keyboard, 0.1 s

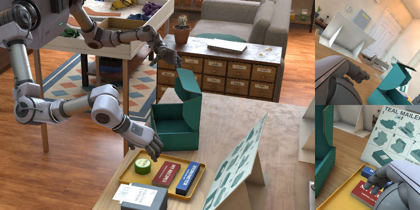R -22 850 1328, 9 93 35, 98 -3 -18, 68, tips 15 5 124, 24 88 125, 5 88 125, -14 88 122, -38 92 108. L 51 795 1932, -28 26 -92, -94 12 32, 96, tips 15 12 123, 25 -101 126, 5 -107 125, -16 -106 122, -39 -100 104. Base. Camera 1781, 1 46 89, 100 -2 0

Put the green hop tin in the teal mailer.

R> a1 f2 s1 little 0 -1 1
